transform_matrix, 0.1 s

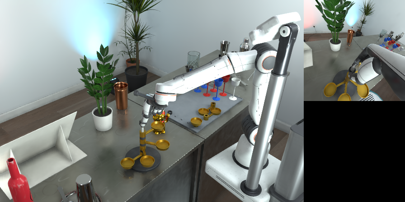R 455 353 250, 20 25 -95, 77 -64 -1, 13, tips 21 41 176, 22 88 178, 9 64 89, -14 61 79, -31 59 72. Base. Camera -532 1072 1115, 67 -52 -53, -61 -79 0
matrix: 0.605 0.771 0.197 0.455 0.730 -0.636 0.251 0.353 0.319 -0.008 -0.948 0.250; gripper: 0.013; thumb: 0.021 0.041 0.176; index: 0.022 0.088 0.178; middle: 0.009 0.064 0.089; ring: -0.014 0.061 0.079; little: -0.031 0.059 0.072
base: 0.000 0.000 0.000

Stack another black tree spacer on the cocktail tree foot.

matrix: 0.594 0.768 0.239 0.454 0.707 -0.640 0.300 0.353 0.384 -0.009 -0.923 0.237; gripper: 0.000; thumb: 0.024 0.063 0.170; index: 0.025 0.067 0.171; ring: -0.014 0.062 0.079
